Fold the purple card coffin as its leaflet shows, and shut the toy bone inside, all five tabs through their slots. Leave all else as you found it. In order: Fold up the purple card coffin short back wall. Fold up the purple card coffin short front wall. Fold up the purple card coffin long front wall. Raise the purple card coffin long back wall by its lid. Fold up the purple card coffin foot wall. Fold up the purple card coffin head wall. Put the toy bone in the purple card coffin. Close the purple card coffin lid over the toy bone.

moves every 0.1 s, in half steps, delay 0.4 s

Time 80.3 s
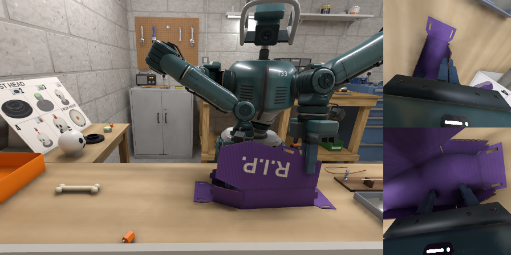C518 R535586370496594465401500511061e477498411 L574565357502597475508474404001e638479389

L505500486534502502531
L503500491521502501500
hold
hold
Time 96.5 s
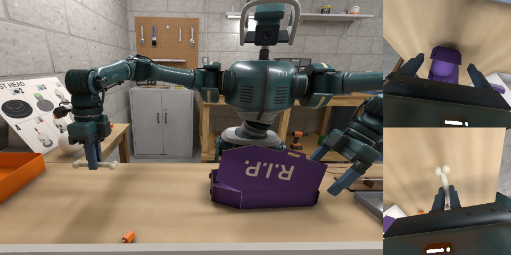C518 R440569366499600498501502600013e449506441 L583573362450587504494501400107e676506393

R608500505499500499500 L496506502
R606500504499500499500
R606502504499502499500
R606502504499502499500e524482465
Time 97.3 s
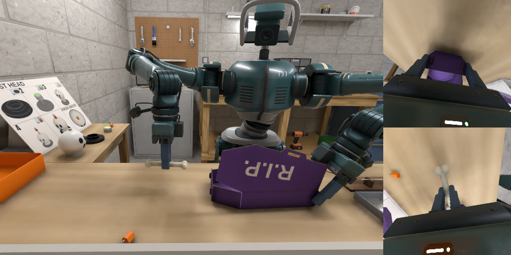C518 R489569368499600495504505600013e454500435 L578582362450587503494500400085e671510388

R605500505
R605500505499502499500
R601504504497502497500
R576518498e550496462
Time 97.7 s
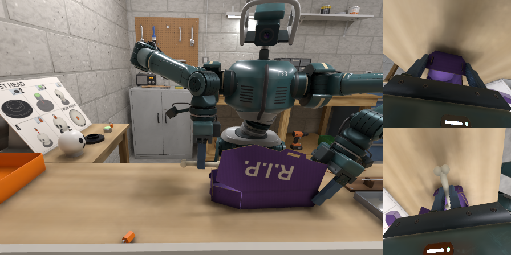C518 R513569369499600493505507600013e463495425 L578582362450586503494500400085e671510388

R547528494499500499500
R521520495
hold
hold
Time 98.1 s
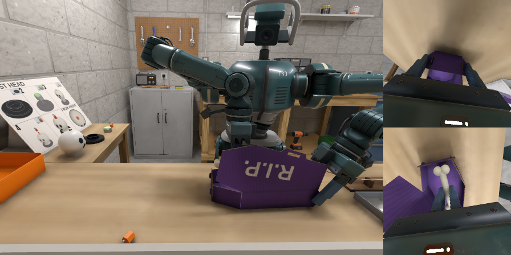C518 R533570369500600492506508600013e475494415 L579582362450587503494500400085e671510388

hold
R500516500
R500532500
R500542500
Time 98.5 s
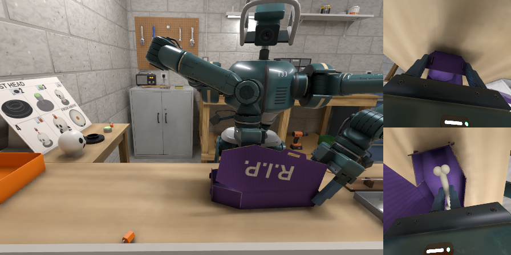C518 R536573368500600491506509599013e477494413 L578582362450587503494500400085e671510388

R500544497
R500542500
R500536500500500500524
R500522500
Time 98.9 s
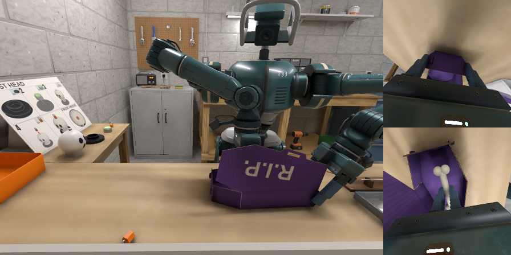C518 R536579368500600491506509599013e477497411 L578582362450587503494500400085e671510388

hold
hold
hold
hold
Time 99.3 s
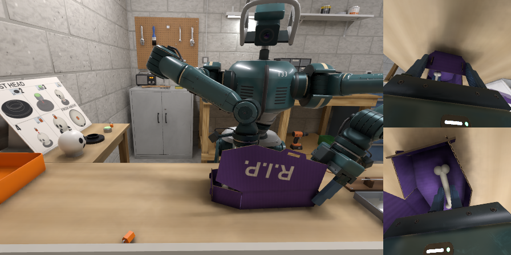C518 R536586368500600492506508599025e478501409 L578582362450587503494500400085e671510388

R500494500
R500472500
R500444500500498500464
R503418500501496501500
R507406498504494501500e505456515
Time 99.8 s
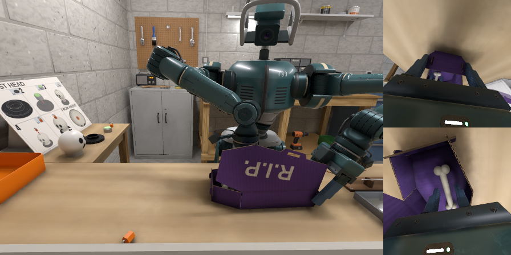C518 R536586368500600492506508599037e478501409 L578582362450587503494500400085e671510388

R515402492e514456511
R521402489503496500500e520462505
R524404487503494500500e526464502
R523408481504494501500e532468498
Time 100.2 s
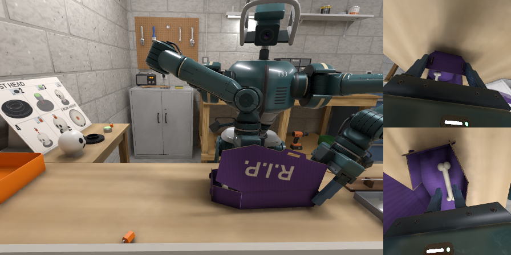C518 R536572368500600492504508600018e477494413 L578582362450587503494500400085e671510388

R523428455504494501500e545484484
R520454429504494498500e557500471
R516480410504494498500
R511500403503496500500
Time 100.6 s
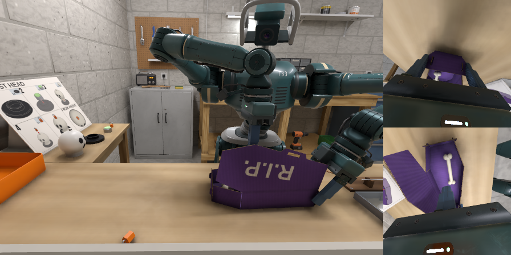C518 R540553366500600494501506600000e481487414 L578582362450587503494500400085e671509388

R510522411501496501500
R508544425501494501500
R503558456
R500558489500498500500
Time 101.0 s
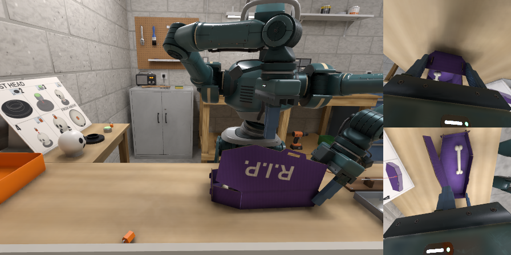C518 R545542352501600498496502600000e493487408 L578582362450587503494500400085e671510388

R496530521500498500500 L500500500
R494498544
R495486558
R495494564
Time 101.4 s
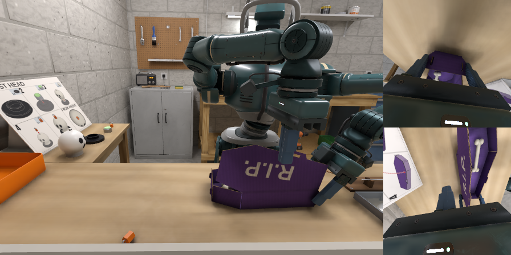C518 R547551337500600500492500600000e506497400 L579582362450586503494500400085e671510388

R495506567500500500500
R494518568e455482524
R493530565
R495540558
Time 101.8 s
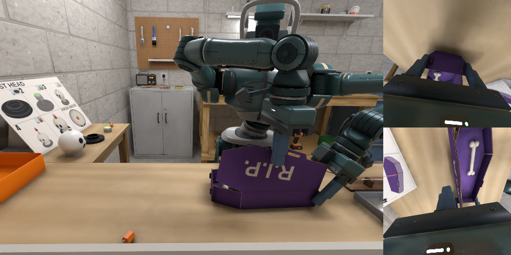C518 R546552347500600500491500600000e495493404 L579582362450586503495500400085e671510388

R494550547
R495554537
R496552524
R499548516
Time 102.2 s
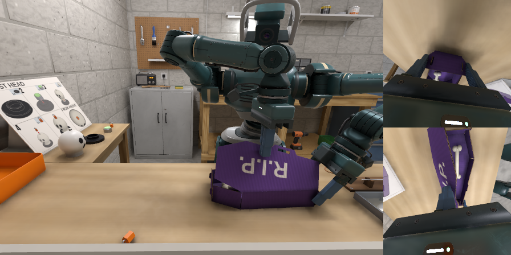C518 R544556361500600500492500600000e486491409 L579582362450586503495500400085e671510388

R499542510
R500532506
R500518503
hold
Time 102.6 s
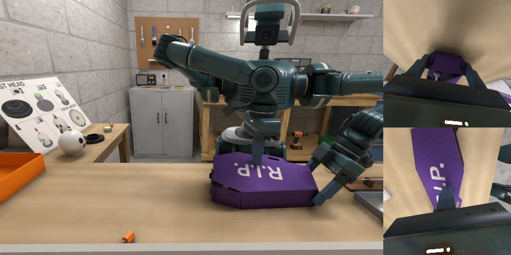C518 R544566368500600500492500600000e483494409 L579582362450586503495500400085e671510388

hold
R500500500
R500502500
R500506500
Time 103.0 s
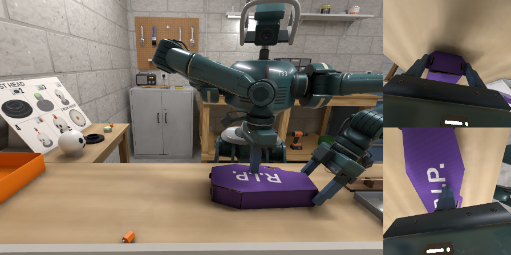C518 R543573370500600500491500600000e483497408 L579582362450586503495500400085e671510388

R500510500
R500512500
R500510500
hold
R500504500500500500540 L500500500500502500525
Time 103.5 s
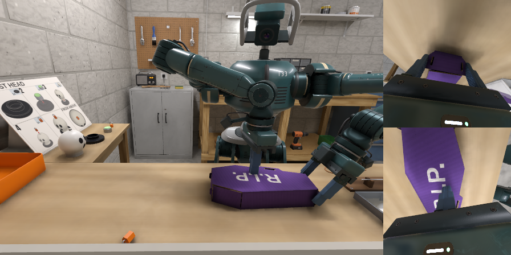C518 R543574370500600500491500600000e483497408 L579582362450586503494500400085e671510388

R500484500500500500540
R497458500500500500540e498474511
R487430502500500500540
R470420505500500500540
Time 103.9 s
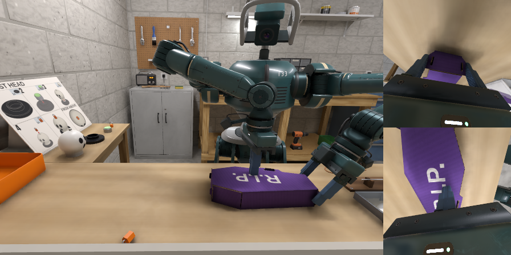C518 R544575370500600500491500600000e483497408 L579582362450586503494500400086e671510388

R444438510500500500540
R418458514500500500540 L501498499
R409466516500500500536 L510482498
R409468516e442496558 L520462499
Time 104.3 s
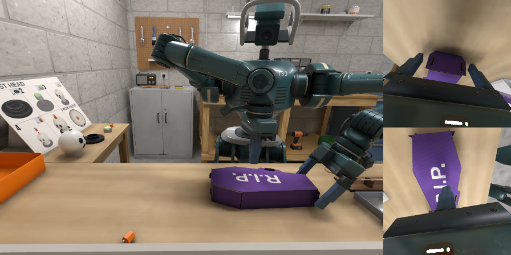C518 R540561370500600500492500600005e480491412 L579582362450586503494500400110e671510388

R420472515e453496552 L528444499e525474523
R434478512 L534432499
R461488507 L530424498
R487496502 L523424499
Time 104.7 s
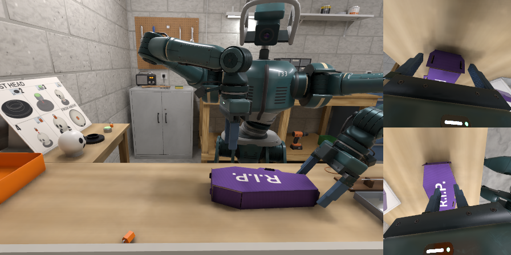C518 R522553374501600500492500600041e466490424 L581578362450586503494500400110e674508390

L516432498
L511448500
L506472500
hold
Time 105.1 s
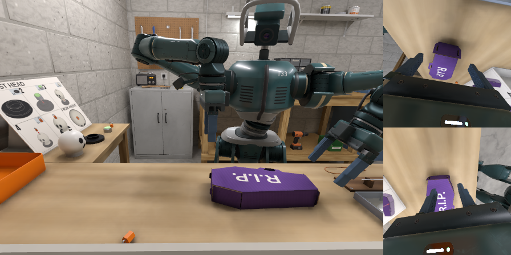C518 R512550376501600500491500600050e461490430 L587562361450586503494500400110e679503396

hold
hold
hold
hold
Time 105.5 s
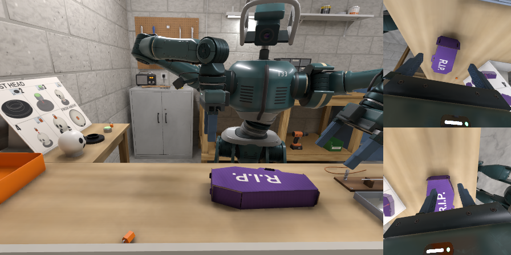C518 R512550375500600500491500600050e461490430 L589554361450586503494500400110e681501398

hold
hold
hold
hold
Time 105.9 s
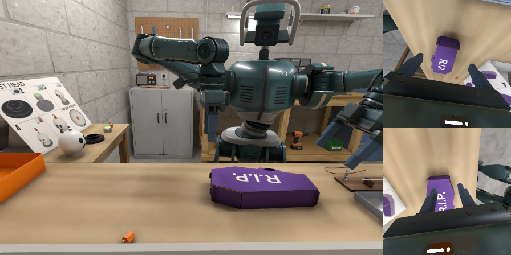C518 R513550375500600500492500600050e461490430 L589554361450586503494500400110e680501398

hold
hold
hold
hold
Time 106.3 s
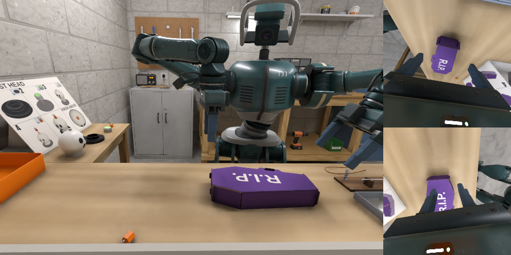C518 R513550375500600500492500600050e461490430 L589554361450586503494500400110e680501398

done
